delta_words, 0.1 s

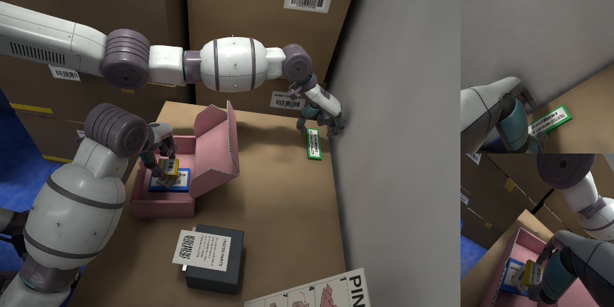R -138 590 494, 20 98 -4, 23 -1 97, 33, tips 20 20 153, 22 92 155, 9 56 78. L 313 622 673, 2 100 -2, -99 2 14, 39, tips 22 -17 145, 22 -99 147, 9 -54 93. Base. Camera 1415, 4 74 67, 100 -5 0

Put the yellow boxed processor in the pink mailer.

R right 1 down 24 close 15t500513498i501487498m500500500 L down 29 tipaway 0 open 1t500500498i500500498m500500500 B500500500
